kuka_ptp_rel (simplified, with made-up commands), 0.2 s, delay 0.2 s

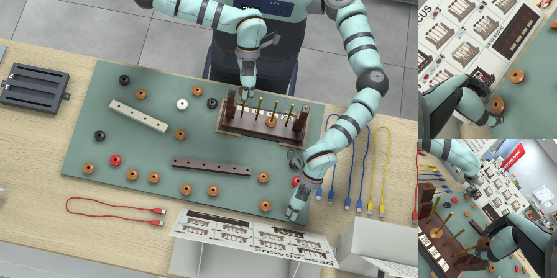R joints 140 51 -86 109 118 -95 112, 494 1 1057, 0 0 -100, 99 11 0, 24, tips 13 20 104, 18 54 105, 3 59 105. L joints 100 49 -70 59 96 -69 42, 754 190 897, 0 0 -100, -98 21 0, 49, tips 13 -8 105, 18 -70 106, 3 -70 105. Torso joints 131. Base. Camera 1327 0 2583, -40 -5 -92, -18 98 3

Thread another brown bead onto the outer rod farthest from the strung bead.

R: PTP_REL {A1 -0.49, A2 -0.55, A3 -0.33, A4 0.67, A5 -1.08, A6 0.54, A7 0.99}
R: GRIP(9.3)
L: GRIP(49.2)
